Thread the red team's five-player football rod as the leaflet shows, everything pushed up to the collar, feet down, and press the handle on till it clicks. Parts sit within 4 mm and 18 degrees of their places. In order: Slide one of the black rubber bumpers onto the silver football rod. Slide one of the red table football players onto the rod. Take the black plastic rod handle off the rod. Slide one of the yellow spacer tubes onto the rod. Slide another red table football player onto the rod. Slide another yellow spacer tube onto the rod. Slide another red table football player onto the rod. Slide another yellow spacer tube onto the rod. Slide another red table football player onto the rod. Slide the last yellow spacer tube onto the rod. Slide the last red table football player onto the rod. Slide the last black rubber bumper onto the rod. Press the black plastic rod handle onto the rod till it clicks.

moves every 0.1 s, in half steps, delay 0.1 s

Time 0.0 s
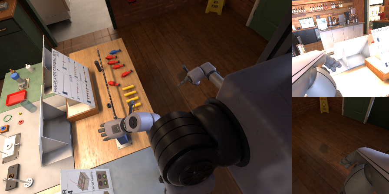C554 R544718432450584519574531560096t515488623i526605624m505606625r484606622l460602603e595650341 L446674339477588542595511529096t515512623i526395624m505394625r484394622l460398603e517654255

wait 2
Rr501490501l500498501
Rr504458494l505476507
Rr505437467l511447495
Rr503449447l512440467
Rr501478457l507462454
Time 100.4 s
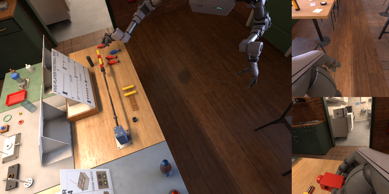C554 R381723557435572478468500595025t515527624i522567625m505567625r488543556l472540551e482673596 L646736443449586492435468569096t515512623i526395624m505394625r484394622l460398603e694694537

R453504491500500502500
R477506488
R495504493
Rt501514496i499493498m500493497
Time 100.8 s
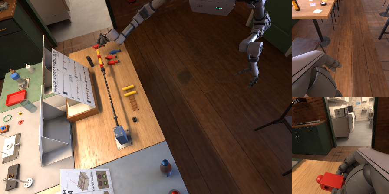C554 R373723557434572477468500595025t515527624i522567625m505567625r488543556l472540551e481677587 L646736443450586492435469569096t515512623i526395624m505394625r484394622l460398603e694694537

Rt501511497i500494499m500494498
hold
R507502491
R512504481
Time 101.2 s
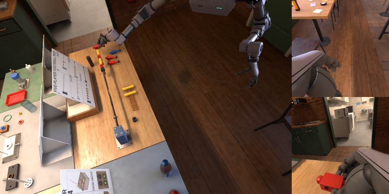C554 R373723556434572478468500595026t515526624i522567625m505567625r488543556l472540551e481677587 L646736443450586492435469569096t515512623i526395624m505394625r484394622l460398603e694694537

R512504477
R508502479
R509500471
R514498461
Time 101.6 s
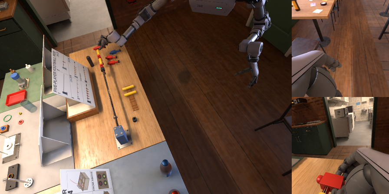C554 R375724552434572478468500595026t515527624i522567625m505567625r488543556l472540551e482680584 L646736443450586492435469569096t515512623i526395624m505394625r484394622l460398603e694694537

R516502459
R512500465
R506500480
hold
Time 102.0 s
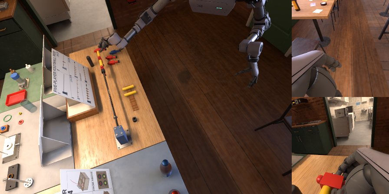C554 R378724544434572478468500595026t515527624i522568626m505567625r488543556l472540551e484684578 L646736443450586492435469569096t515512623i526395624m505394625r484394622l460398603e694694537

Rt501513497i499492498
Rt501515496m500493497
Rt501512497i500493498m500494498
Rt500504499i500498499m500498499
Rt500499500i500501500m500500501
Rt500499500m500501500
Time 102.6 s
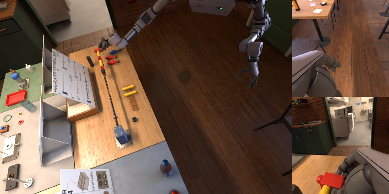C554 R378724544434572478468500595027t515527624i522568625m505568625r488543556l472540551e484684578 L647736443450586492435469569096t515512623i526395624m505394625r484394622l460398603e694694537

Rt500499500i500501500
Rt500499500i500501500m500501499
Rt500497500i500503500m500503500
Rt500495500i501506500m500505500r500499503l500499502
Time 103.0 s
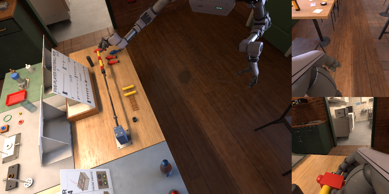C554 R378724544434572478468500595030t515525624i523570626m505570625r488543556l472540551e484684578 L647736443450586492435469569096t515512623i526395624m505394625r484394622l460398603e694694537

Rm500504500r500498506l501498505
Ri500502500r500497507l501498506
R504500502i500499500r500498506l500499505
R519494508r500499504l500500504
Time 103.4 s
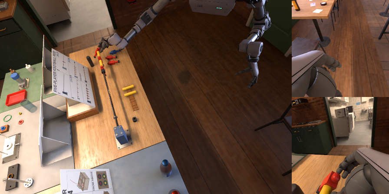C554 R378724543434572477468500595039t515521624i523575626m505574625r489541561l473538555e484684578 L646736443450586492435469569096t515512623i526395624m505394625r484394622l460398603e694694537

R541490514500498500500
R561488510506492501500
R571490497512486503500r500500501
R559496478518478506500
